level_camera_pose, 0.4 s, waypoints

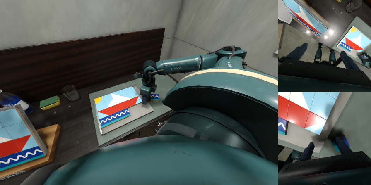R 48 439 378, 0 100 1, 40 -1 92, 72. L -391 125 142, 0 100 -1, 71 0 71, 110. Base. Head -45 46. Camera 500, 0 72 69, 100 0 0
R512610344500600501540499592072 L402531285500600499571500571110 B500500500 E500500

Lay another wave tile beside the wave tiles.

R527610354500600502509498600072
